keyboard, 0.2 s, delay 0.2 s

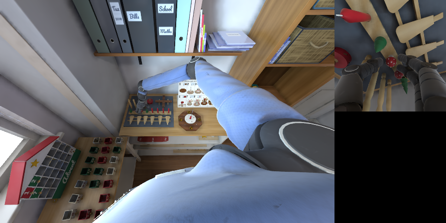R -265 921 699, -21 97 13, -51 0 -86, 36, tips 0 -30 177, 15 28 178, -15 29 178. Base. Head -23 53. Camera 979, 0 80 60, 100 0 0

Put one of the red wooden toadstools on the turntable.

> x11 thumb 0 1 0 index 0 -1 0 middle 0 -1 0
